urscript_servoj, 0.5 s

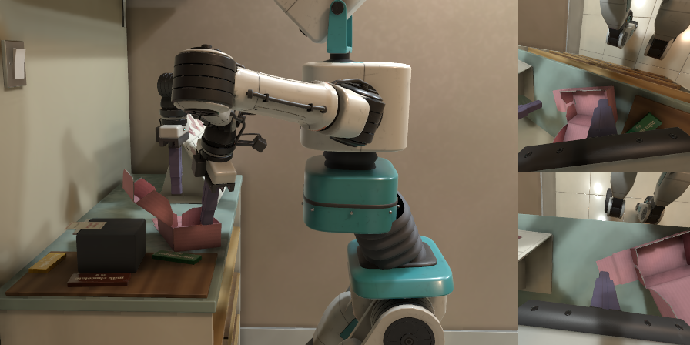R joints 84 36 -78 99 -93 100 -118, 462 -154 80, -1 -1 -100, -2 100 -1, 0. L joints 107 46 -111 138 -102 54 -56, 342 64 67, 20 -37 -91, -42 80 -42, 0. Torso joints 288. Base. Camera 104 1290 412, 10 -98 -19, -99 -10 1
servoj([1.4739, 0.6199, -1.3654, 1.7285, -1.6192, 1.7469, -2.0655]) # right
rq_move(255) # right
servoj([1.8748, 0.7993, -1.9307, 2.4109, -1.7784, 0.9476, -0.9817]) # left
rq_move(255) # left
set_torso([0.288])
set_base([0.000, 0.000, 0.0000])

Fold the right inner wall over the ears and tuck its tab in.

servoj([1.4800, 0.6786, -1.3711, 1.7441, -1.6405, 1.7404, -2.4871]) # right
servoj([1.8550, 0.7832, -1.9470, 2.3964, -1.7931, 0.9456, -0.9798]) # left
set_torso([0.287])
set_base([0.000, 0.000, -0.0001])
